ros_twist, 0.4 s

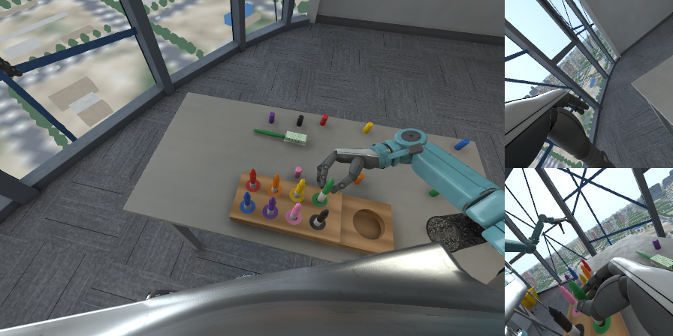R 333 -241 116, -64 71 -28, 75 66 -3, 12, tips 15 33 124, 21 60 125, 4 60 125. L 559 410 308, 14 -3 -99, -98 17 -14, 96, tips 15 12 123, 21 -106 124, 4 -106 125. Base. Head -10 60. Camera 128 -12 615, 50 -9 -86, -18 -98 0

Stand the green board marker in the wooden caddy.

right_twist: {linear: {x: 0.000, y: 0.000, z: -0.027}, angular: {x: 0.00, y: 0.00, z: 0.00}}
right_gripper: {position: 0.000}
right_thumb: {thumb_x: 0.000, thumb_y: 0.000, thumb_z: 0.000}
right_index: {index_x: 0.000, index_y: 0.000, index_z: 0.000}
right_middle: {middle_x: 0.000, middle_y: 0.000, middle_z: 0.000}
left_twist: {linear: {x: 0.000, y: 0.000, z: 0.000}, angular: {x: 0.00, y: 0.00, z: 0.00}}
left_gripper: {position: 0.096}
left_thumb: {thumb_x: 0.000, thumb_y: 0.000, thumb_z: 0.000}
left_index: {index_x: 0.000, index_y: 0.000, index_z: 0.000}
left_middle: {middle_x: 0.000, middle_y: 0.000, middle_z: 0.000}
cmd_vel: {linear: {x: 0.000, y: 0.000}, angular: {z: 0.000}}
head: {pan: 0.00, tilt: 0.00}
